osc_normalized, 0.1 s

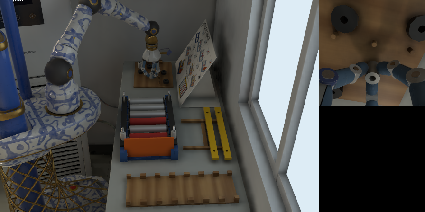R 561 123 36, -1 1 -100, -74 -68 0, 15, tips 0 -15 147, 14 8 146, -14 8 147. Base. Camera -302 -1437 1071, 41 71 -57, 87 -50 0

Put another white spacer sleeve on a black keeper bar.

[-0.016, -0.060, 0.061, 0.000, 0.000, 0.000, 1.00, 0.000, 0.000, 0.000, 0.000, 0.000, 0.000, 0.000, 0.000, 0.000, 0.000, 0.000, 0.000]
